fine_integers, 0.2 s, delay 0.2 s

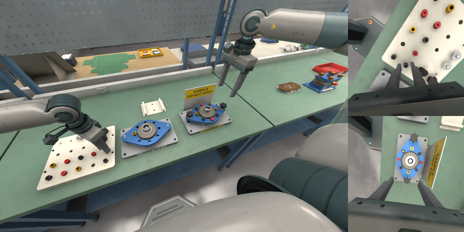R 501 -430 193, 0 0 -100, 100 0 0, 84. L 471 199 26, 0 0 -100, 71 70 0, 32. Base. Camera 130 -27 527, 63 -22 -74, -33 -95 0
50056,-42969,19338,-22224,-22186,-44,8441,47090,19856,2578,-12102,-28969,20,3223,0,0,0

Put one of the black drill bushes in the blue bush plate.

50046,-42953,19353,-22229,-22190,-35,8441,47102,19821,1478,-12107,-28976,17,3223,1,1,2
